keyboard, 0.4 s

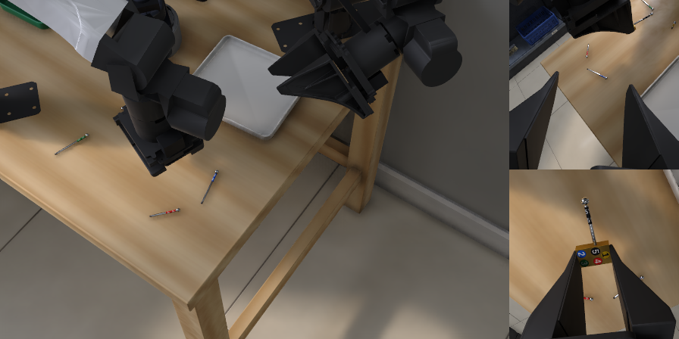R -175 814 573, 0 99 13, 83 -7 55, 30. L 13 719 591, -82 42 -38, -16 48 86, 66. Camera 1676, -3 85 53, 100 3 0

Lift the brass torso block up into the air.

R> d11 r16 s11 i13 e27 l1 x10 L> a22 r3 w20 k27 e24 l22 x8
